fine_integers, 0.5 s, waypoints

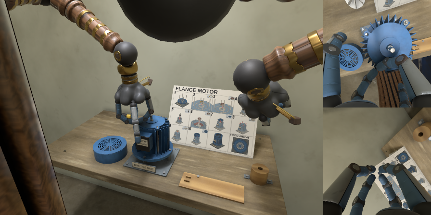R 579 -412 288, 78 -26 -57, 12 95 -27, 19, tips 0 -19 179, 19 0 178, 0 19 178, -20 0 178. L 490 57 195, 8 -3 -100, 50 -86 7, 4, tips 0 11 162, 115 0 177, -1 -12 162, -115 0 177. Base. Camera -138 -316 569, 85 35 -39, 37 -93 -2
57919,-41240,28849,-148,22039,-3753,1905,0,-1935,17857,1915,-17,17835,24,1930,17834,-1963,-45,17825,49000,5668,19508,29830,8108,1141,378,0,1110,16237,11505,10,17687,-92,-1228,16238,-11538,-8,17739,0,0,0

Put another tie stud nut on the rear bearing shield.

57963,-41206,28828,-154,22041,-3764,1915,0,-1939,17863,1945,-16,17850,24,1929,17820,-1990,-45,17839,49063,5652,19327,23749,18716,-607,1247,0,1584,16231,12207,9,17386,-88,-1668,16204,-12239,-7,17339,1,0,-4
